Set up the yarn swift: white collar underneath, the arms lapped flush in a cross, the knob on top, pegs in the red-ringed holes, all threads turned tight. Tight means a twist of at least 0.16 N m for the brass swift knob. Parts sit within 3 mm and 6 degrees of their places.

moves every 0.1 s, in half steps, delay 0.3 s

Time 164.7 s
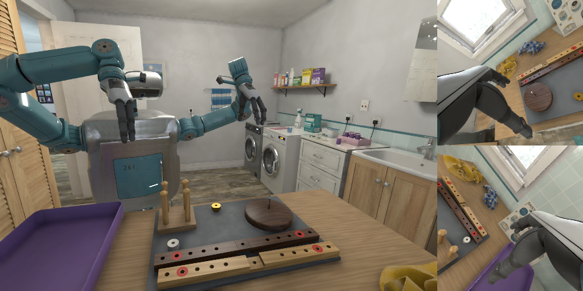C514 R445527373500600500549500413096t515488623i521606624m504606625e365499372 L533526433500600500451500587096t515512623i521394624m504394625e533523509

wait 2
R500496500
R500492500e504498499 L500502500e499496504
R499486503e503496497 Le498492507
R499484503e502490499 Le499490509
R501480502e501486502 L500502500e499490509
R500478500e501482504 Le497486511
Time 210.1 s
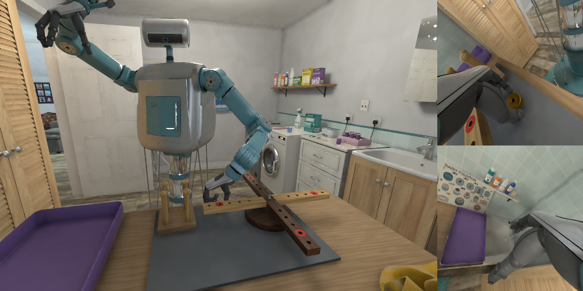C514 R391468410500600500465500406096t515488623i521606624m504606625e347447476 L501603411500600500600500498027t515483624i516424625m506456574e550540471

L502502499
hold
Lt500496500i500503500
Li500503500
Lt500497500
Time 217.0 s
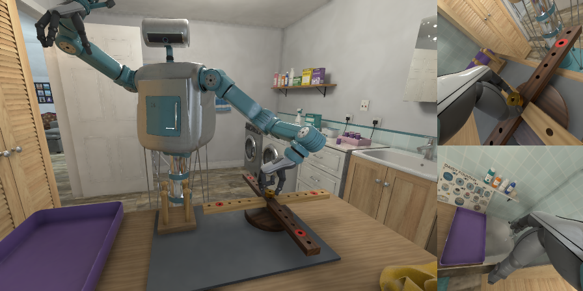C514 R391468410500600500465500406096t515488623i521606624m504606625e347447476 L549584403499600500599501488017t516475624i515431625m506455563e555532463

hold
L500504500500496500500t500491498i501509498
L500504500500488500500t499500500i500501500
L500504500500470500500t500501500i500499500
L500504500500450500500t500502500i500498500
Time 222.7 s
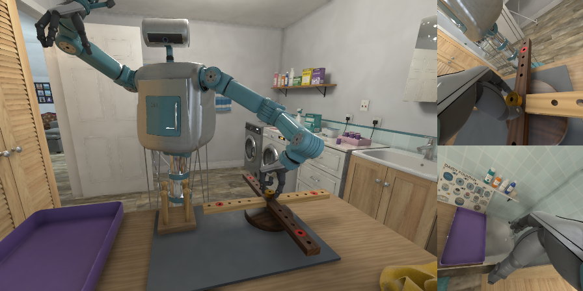C514 R391468410500600500465500406096t515488623i521606624m504606625e347447476 L549585403500600501576501436018t514476625i515430625m507455562e557520450

L498500501500392500500t501503500i500497500
L498500501498388501500i500498500
L501500502498386501500t500503500m500500502
L503500501498384501500
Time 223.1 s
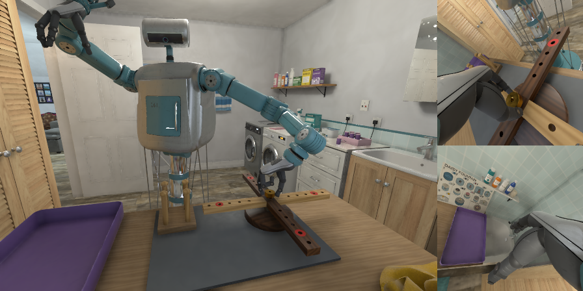C514 R391469410500600500465500406096t515488623i521606624m504606625e347447476 L549585403500600501598500479022t515478625i515428625m507455562e563518460

L503500501500386500500t500501500m500501505e494520600
L500498500499390503500m500500506e469548589
L498498501499394503500m500500506e444578576
L497498499498394501500m500500506e429586556
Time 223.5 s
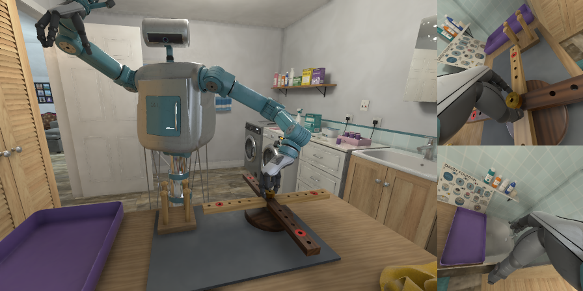C514 R391468410500600500465500406096t515488623i521606624m504606625e347447476 L549585403500600500575500566026t515481625i515426625m507455564e567520483

L499500498500392500500m500501505
L501500497500388500500
L502502499499386498500e392596477
L502500499499386498500
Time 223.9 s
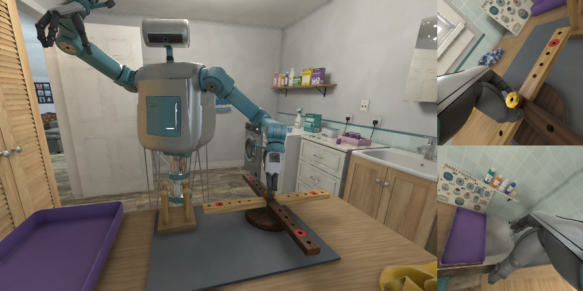C514 R391468410500600500465500406096t515488623i521606624m504606625e347447476 L548585403500600499509501600026t515481625i515426625m507456571e557533499

L498500501500414500500
L497500499502458499500
L500502500
hold
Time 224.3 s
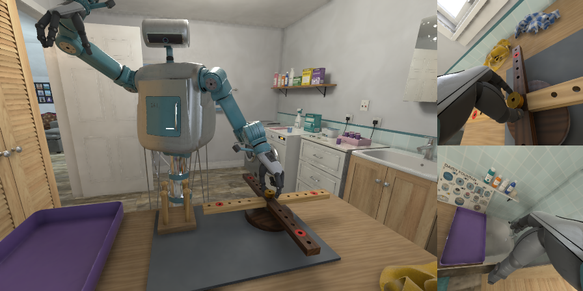C514 R391469410500600500465500406096t515488623i521606624m504606625e347448476 L549584403500600498435502576025t515481625i515426625m507457574e536552496

hold
L500500500500504500500t500496500i500504500
L500500500500508500500t500494500i500505500
L500500500500512500500i500505500
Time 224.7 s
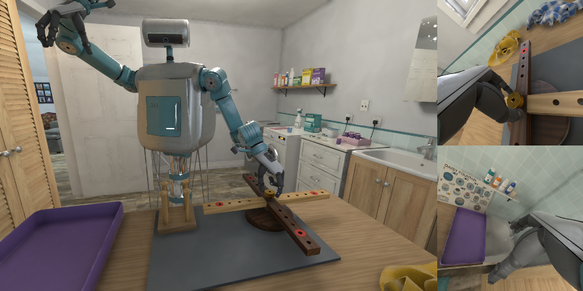C514 R392468410500600500465500406096t515488623i521606624m504606625e347447476 L549585403500600499427501568025t515481625i515426625m507457574e531555492

L500502500500518500500t500495500i500505500
L500502500500540500500t500497499i501504499
L500502500500564500500t501490498i502510498m500500498
L500502500500588500500t501484496i503517496m500500497
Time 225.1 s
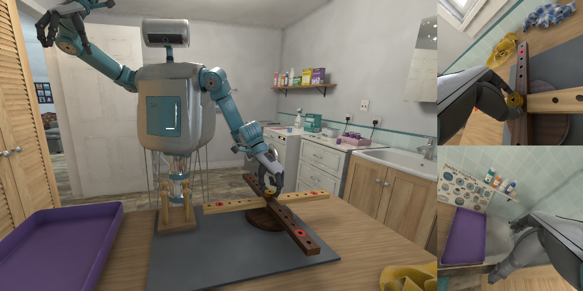C514 R391468410500600500465500406096t515488623i521606624m504606625e347448476 L549585403500600499431501572020t515477625i515429626m507457574e533554493

L500502500500602500500t501482495i502518495m500500497
L500502500500606500500t501482495i502519495m500500497
L500502500501604502500t501482495m500500497
L500502500501604502500m500500497e565422454
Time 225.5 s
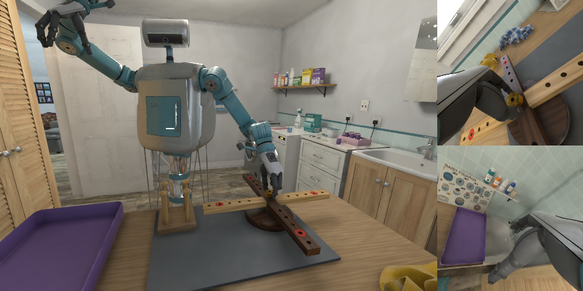C514 R391468410500600500465500406096t515488623i521606624m504606625e347448476 L549585403501600499476501597017t516476624i515431625m507457572e544546499

L500502500501604502500m500500497
L500502500500606500500
L500502500500608500500m500500497
L497502499501610502500
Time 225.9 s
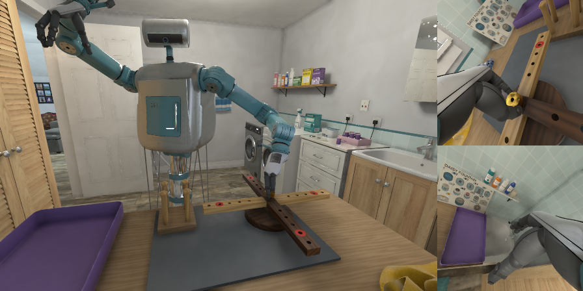C514 R391468410500600500465500406096t515488623i521606624m504606625e347447476 L549585403500600499541501591017t516475624i514431625m507457569e563527495

L497504499501612502500
L498502501500612500500t500482495m500499498
L500502500501610497500
L500502500501610497500
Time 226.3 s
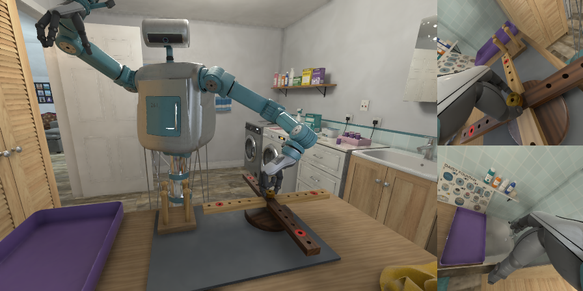C514 R391468410500600500465500406096t515488623i521606624m504606625e347447476 L549585403499600500596501527017t516476624i515432625m507457565e566521477

L500502500502608499500
L500502500502576499500
hold
L500502500499508498500
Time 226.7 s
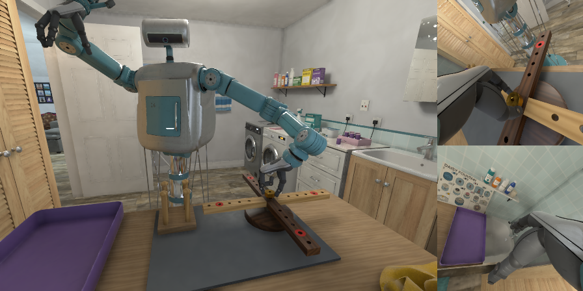C514 R391468410500600500465500406096t515488623i521606624m504606625e347447476 L549585403499600500591501459017t516476624i514431625m507456563e561519456

hold
hold
L499502498500496500500t500489498i502511498
L499502498500488500500t500498500i500502500
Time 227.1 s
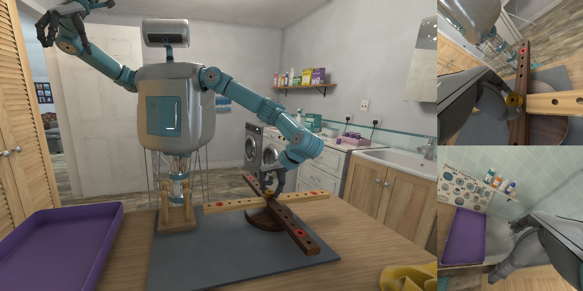C514 R391468410500600500465500406096t515488623i521606624m504606625e347447476 L549585403499600501573501431017t515476624i514431625m507456563e557519449

L500502500500470500500t500501500i500499500
L500502500500450500500t500502500i499499500
L500502500500424500500t501502500i500498500
L498502501500404500500t501502500i500498500
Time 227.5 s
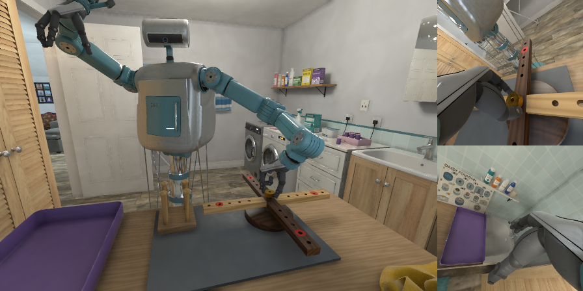C514 R391468410500600500465500406096t515488623i521606624m504606625e347447476 L549585403499600501577501436019t515476624i515430626m507456563e557519450

L498500501500392500500t501504500i500496500
L498500501500388500500
L500500500498386501500t500502500i500498500
L502498499498386501500m500501505
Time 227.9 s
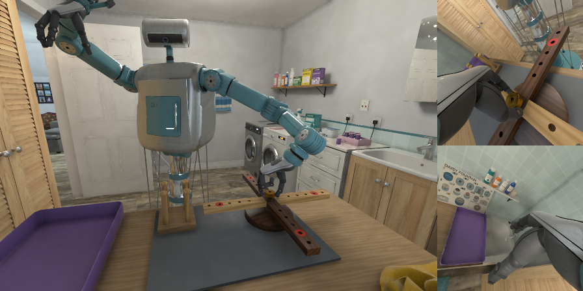C514 R391468410500600500465500406096t515488623i521606624m504606625e347447476 L548586403500600501599500489022t515479624i514428626m507456563e563518460

L503498501498388501500i501500500m500500506e494518600
L501500502498394501500m500499507e473544588
L498500501498396501500m499500506e448574575
L497500499501396502500m499501505e431586555
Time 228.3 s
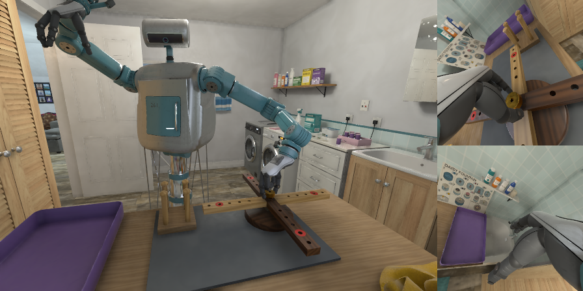C514 R391468410500600500465500406096t515488623i521606624m504606625e347447476 L549585403500600500576500565026t515482624i514425626m507456566e567520482

L499500498500392500500
L501502497500388500500m500500502
L501500497497386499500
L501500497499384498500
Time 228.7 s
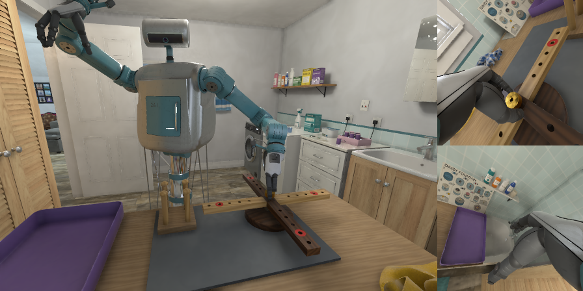C514 R391468410500600500465500406096t515488623i521606624m504606625e347447476 L548585403499600500511500599026t515482624i515425626m506457573e558532498

L500500500502410499500
L498500501502454499500
hold
hold
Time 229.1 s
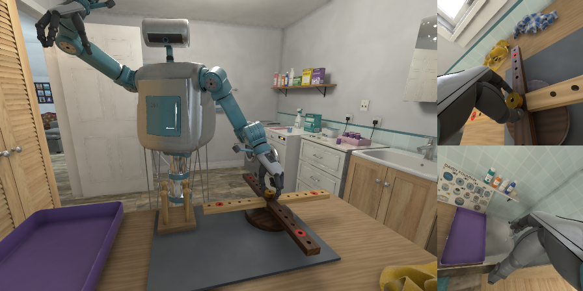C514 R391468410500600500465500406096t515488623i521606624m504606625e347447476 L549585403500600498436501576026t515482624i515425626m506457574e537551496

L500502500
hold
L499502498500500500500
L500500500500502500500t500495500i500506499
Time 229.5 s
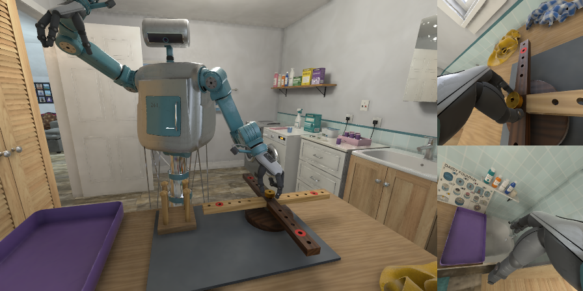C514 R392468410500600500465500406096t515488623i521606624m504606625e347447476 L549585403500600499427501569026t515482624i515425626m506457574e532554492

L500500500500506500500
L500500500500510500500i500506500
L500500500500512500500t500496500i500499500
L500500500500528500500t500499500i500502500
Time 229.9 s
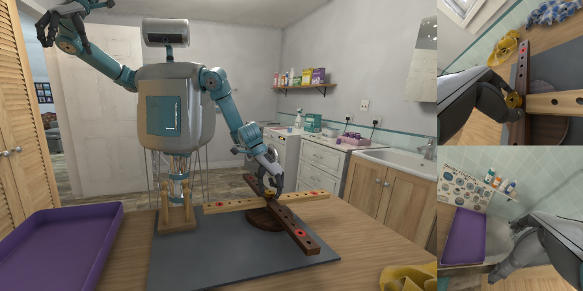C514 R391468410500600500465500406096t515488623i521606624m504606625e347447476 L548585403501600499428501569025t515481624i515426626m506457574e532554492

L500500500500552500500t500492498i501509498m500500498
L503500501500576500500t501486497i502515497m500500497
L503502501500596500500t501482495i502517495m500500497
L502500499500606500500m500500497
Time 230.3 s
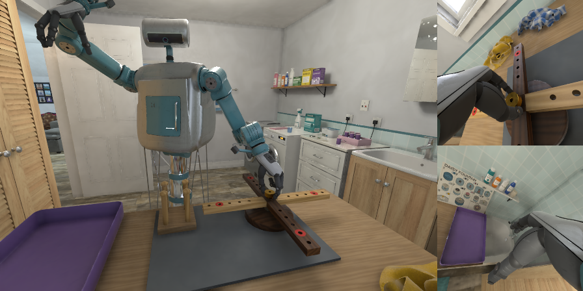C514 R391469410500600500465500406096t515488623i521606624m504606625e347447476 L548585403500600499440501580020t516477624i515429625m506457574e535552494

L502500499501608502500t500482495i502517495m500500497e599400488
L502500499501606502500m500500497
L502500499500604500500t499483496m500500497e552436446
L502500499498604501500
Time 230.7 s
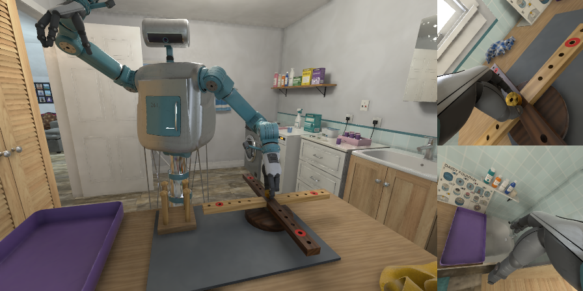C514 R391468410500600500465500406096t515488623i521606624m504606625e347447476 L548586403500600500505500600017t517475624i515431625m506456571e553538499

L501500497499608503500m500500497
L501500497501610502500
L499500496500612500500m500500497
L499500496500612500500
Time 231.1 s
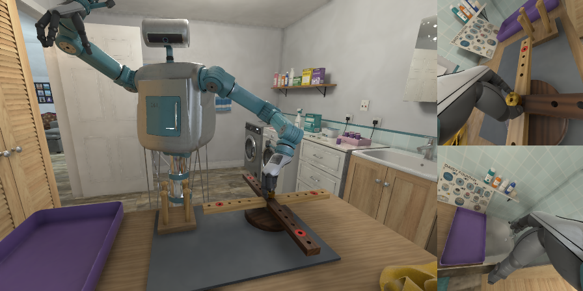C514 R391468410500600500465500406096t515488623i521606624m504606625e347447476 L548586403500600500572501570017t517475624i515431625m506456567e565524490

L501500497500610500500
L501500497500610500500t498482495i502516496m500499498
L501500497500610500500
L501498497500594500500
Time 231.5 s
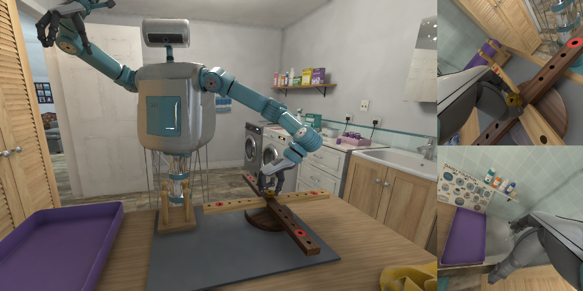C514 R392468410500600500465500406096t515488623i521606624m504606625e347447476 L548586403499600500600501507017t517476624i515432625m506456564e565520468

L499498496502554499500
hold
L497500499500504500500
hold
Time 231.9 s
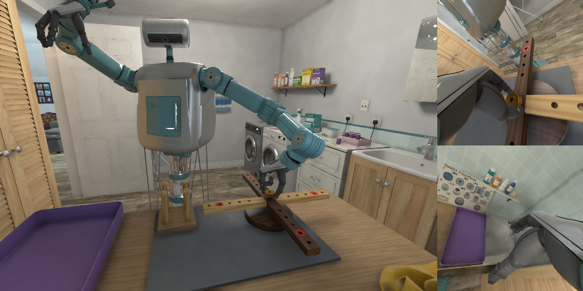C514 R391468410500600500465500406096t515488623i521606624m504606625e347447476 L549586403499600500578501438017t517475624i515431625m506455563e558519451

hold
L497498497500496500500t498485496i502515496
L497498497500488500500t499494499i501506499
L497500499500470500500t500501500i500499500
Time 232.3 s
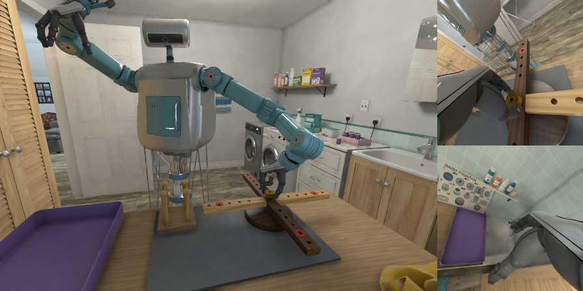C514 R392468410500600500465500406096t515488623i521606624m504606625e347447476 L549586403499600501573501431017t517475624i515431625m506455562e556520449

L497500499500450500500t500501500i500499500
L497500499500424500500t500501500i499498500
L499500498500404500500t500501500i500498500
L500500500500394500500t501502500i500497500
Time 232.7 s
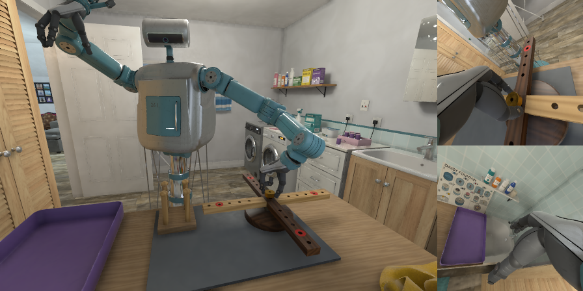C514 R391468410500600500465500406096t515488623i521606624m504606625e347447476 L549585403499600501582501443020t517477624i515430625m506455562e558520451

L498500501500390500500
L499500503498388501500t501502500
L503498501498388501500
L503498501500390500500
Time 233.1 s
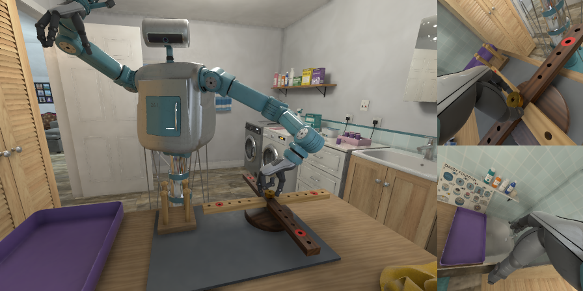C514 R392468410500600500465500406096t515488623i521606624m504606625e347447476 L548586403500600501600500508023t517480624i515427625m506455562e565518465

L500500500500394500500t499500500m500501503e479534588
L498500501498396501500i500499500m500501507e451572578
L499498498498394501500t498500500m500501509e433588561
L499498498498392501500m500501507
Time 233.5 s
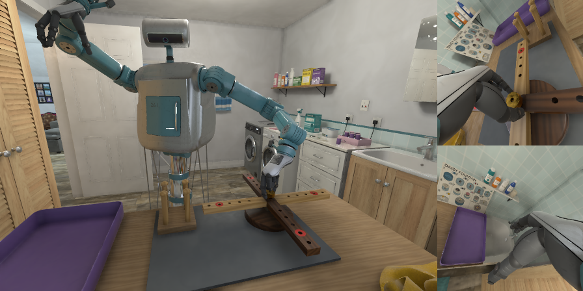C514 R391468410500600500465500406096t515488623i521606624m504606625e347447476 L549585403500600500571500571025t517481624i515426625m506455562e567520486

L501500497498390501500m500500505
L502500499500386500500
L502500499502384499500m500499502
L499500498501404497500
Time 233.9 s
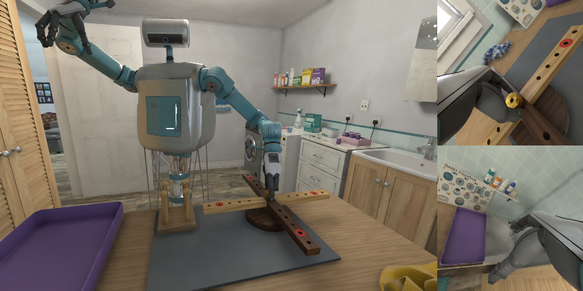C514 R391468410500600500465500406096t515488623i521606624m504606625e347447476 L548585403499600499493501600025t516481624i515425625m506457572e555536499

L497500499501448497500
L498502501
hold
hold
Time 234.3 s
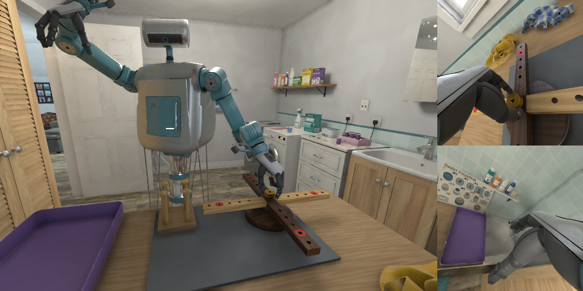C514 R391469410500600500465500406096t515488623i521606624m504606625e347447476 L548585403500600498429501570025t515481624i515425625m506456574e535553493

hold
hold
L500500500500504500500t500495500i500505500
L500500500500508500500
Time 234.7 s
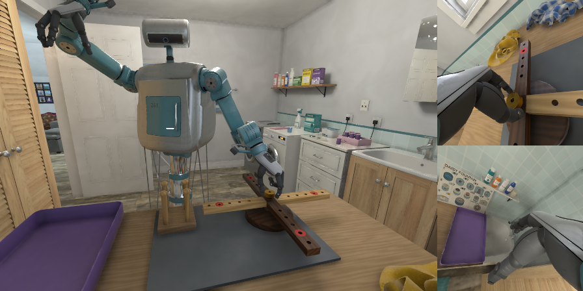C514 R392468410500600500465500406096t515488623i521606624m504606625e347447476 L548585403501600499427501568025t515481624i515425625m506456574e533554492

L502500499500512500500i500505500
L502500499500518500500t500496500i500505500
L500500500500540500500t500498499i500503499
L501502502500564500500t500491498i501509498m500500498
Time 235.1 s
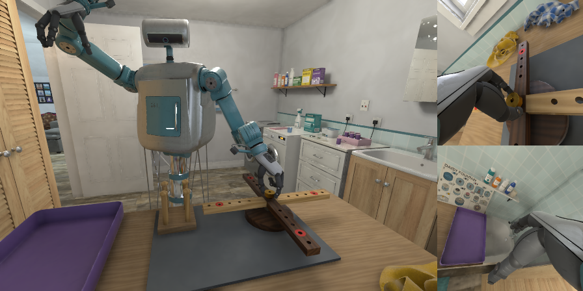C514 R391468410500600500465500406096t515488623i521606624m504606625e347447476 L548585403501600499429501570021t515478624i515428625m506456574e533554492

L503502501500588500500t500484496i502516496m500500497
L503502501501602502500t500482495i503517495
L503500503501606502500i502517495m500500497
L503502503501606502500i502517495m500500497e585404478
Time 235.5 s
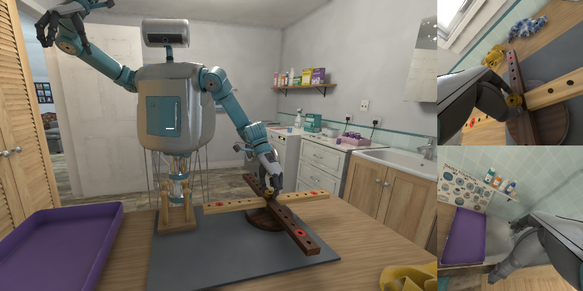C514 R391468410500600500465500406096t515488623i521606624m504606625e347448476 L548585403501600499458501591018t517476624i515430625m506456573e541549497

L504502501500604500500t499483496i502518495m500500497
L504500499500600500500m500500497
L504502499500602500500
L503502497501608502500m500500497
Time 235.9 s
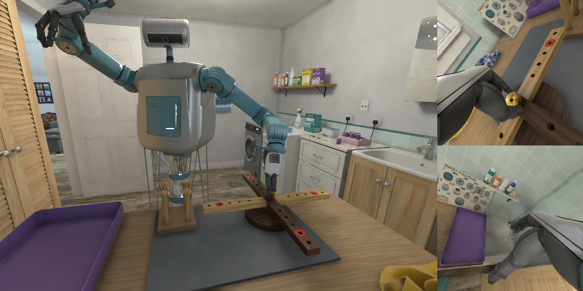C514 R391468410500600500465500406096t515488623i521606624m504606625e347448476 L548585403500600500523500597016t517475624i515431625m506456570e560530497

L501502497501610502500
L501502497500610500500t498483495m500500497
L501502497500610500500
L501502497500612500500
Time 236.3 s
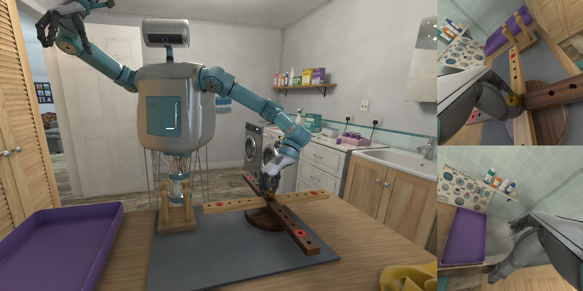C514 R391468410500600500465500406096t515488623i521606624m504606625e347448476 L548585404500600500583500556017t517475624i515431625m506456567e566522483

L501502497500612500500m500499499
L501502496500610500500
L501500496502578499500
L499500496502536499500
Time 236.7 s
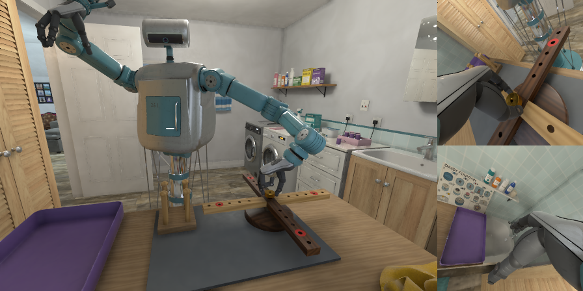C514 R391468410500600500465500406096t515488623i521606624m504606625e347447476 L549585404499600500598501480017t517476624i516432625m506456564e563518461

L499500496500510500500
hold
hold
L499500498
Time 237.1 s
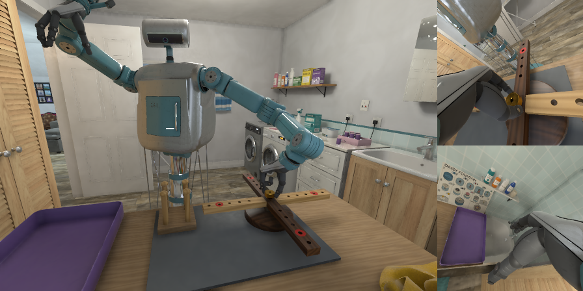C514 R391468410500600500465500406096t515488623i521606624m504606625e347447476 L549585404499600501573501432017t517475624i516431625m506455563e557519449

hold
hold
L499500498
Lt498487497i502513497
L497500497500496500500t499496499i500505499
